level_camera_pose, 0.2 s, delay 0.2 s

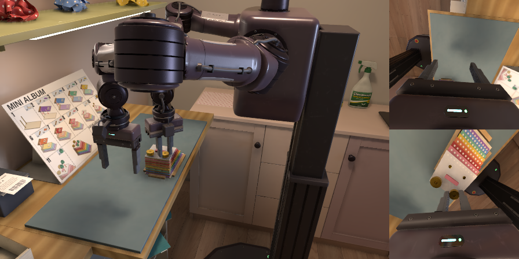R -88 508 831, 0 100 0, 89 0 46, 23. L -188 449 658, 0 100 0, -97 0 25, 80. Base. Camera 615, 1 46 89, 100 -2 0
R478627458500600500589500546023 L453612415500600500403500525080 B500500500

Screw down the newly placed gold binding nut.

R478627458499600500591501459020
